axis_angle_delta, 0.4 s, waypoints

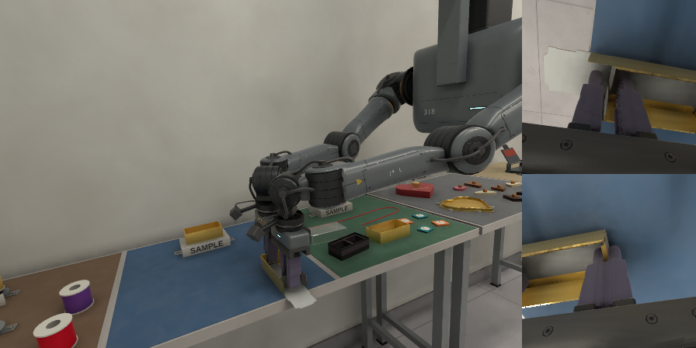R 662 -89 26, 5 -3 -100, -1 -100 3, 3. L 664 24 24, 5 0 -100, -1 -100 0, 18. Base. Camera 901 519 377, -35 -92 -19, -92 38 -10

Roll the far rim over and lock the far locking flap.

right position: 0.0 0.0 0.0; rotation: 0.96 0.24 0.14 0.1; gripper: 0.0
left position: 0.0 0.0 1.1; rotation: 0.64 -0.32 0.70 0.1
base: 0.0 0.0 0.0
